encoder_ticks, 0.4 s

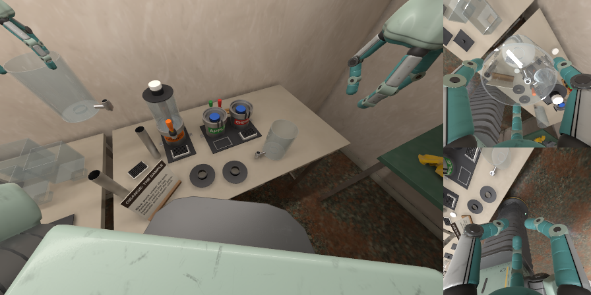R joints 126 50 -87 109 -112 142 -25, 384 -250 1353, 0 0 -100, -82 -58 0, 32, tips 0 -24 147, 20 12 146, -21 12 146. L joints 131 49 -129 36 -122 136 -52, 492 592 1332, 0 0 -100, 95 32 0, 123, tips 0 72 147, 59 -34 147, -59 -34 147. Torso joints 502. Base. Camera 100 10 1528, 58 6 -81, 10 -100 0
3479,2613,1061,3287,772,3661,1766,32,0,-24,147,20,12,146,-21,12,146,3537,2608,585,2460,663,3599,1461,123,0,72,147,59,-34,147,-59,-34,147,502,0,0,2048

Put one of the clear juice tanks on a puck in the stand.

3479,2613,1061,3287,772,3660,1766,32,0,-24,147,21,12,147,-20,13,146,3695,2531,443,2515,683,3737,1045,108,0,53,149,39,-18,148,-39,-17,148,502,0,0,2048
